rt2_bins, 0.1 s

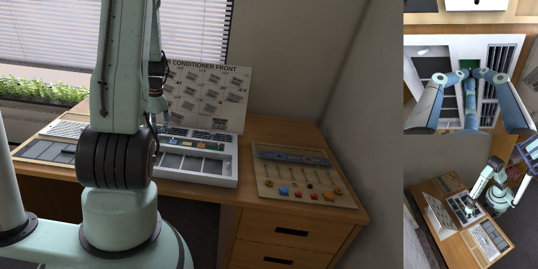R 374 60 76, 1 0 -100, 87 -50 1, 10, tips 0 -13 147, 12 6 146, -11 6 147. Base. Camera -364 -177 562, 84 7 -54, 13 -99 7

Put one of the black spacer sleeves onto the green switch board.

0 128 128 127 128 129 128 255 128 128 128 128 128 128 128 128 128 128 128 128
